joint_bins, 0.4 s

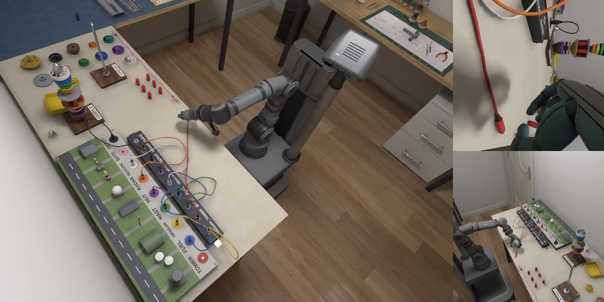R joints 3 -20 -4 118 -55 69 28, 334 -191 51, -38 -55 -74, 82 -57 0, 8, tips 14 24 90, 15 54 92, 6 36 62. Torso joints 231. Base. Camera 805 411 987, -43 -33 -84, -75 65 13

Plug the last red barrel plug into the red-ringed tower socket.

130 127 126 134 126 123 130 27 128 128 128 128 128 128 128 128 128 128 128 128 128
